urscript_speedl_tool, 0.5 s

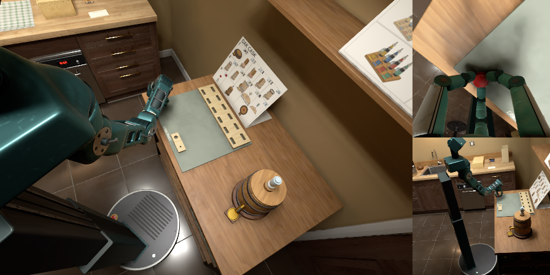R -159 902 695, 0 100 0, 71 0 -71, 23, tips 0 -21 152, 17 10 152, -17 10 152. Base. Camera 925, 10 86 49, 99 -12 0

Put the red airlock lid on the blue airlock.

speedl(in_tool([0.002, 0.003, -0.020, 0.00, 0.00, 0.00]), a=5)
rq_move(241)
set_thumb([0.000, 0.000, 0.000])
set_index([0.001, 0.001, 0.002])
set_middle([-0.001, 0.001, 0.002])
set_base([0.000, 0.000, 0.000])
